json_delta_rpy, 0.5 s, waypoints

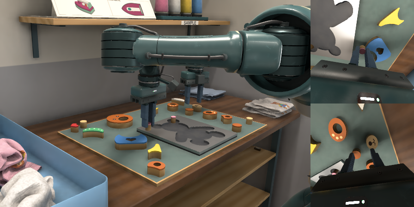R 534 -174 65, 1 1 -100, -32 -95 -1, 48. L 453 176 73, 0 0 -100, 2 100 0, 17. Base. Camera -184 841 401, 65 -71 -28, -73 -68 3

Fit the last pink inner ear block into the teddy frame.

{"right": {"position": {"x": 7.5, "y": -38.8, "z": -7.9}, "rotation": {"roll": -0.4, "pitch": -0.2, "yaw": -0.8}}, "left": {"position": {"x": 47.4, "y": -89.5, "z": -1.4}, "rotation": {"roll": -0.2, "pitch": -0.2, "yaw": -0.1}, "grip": 0.13}, "base": {"forward": -0.2, "left": -0.1, "turn_left": 0.0}}
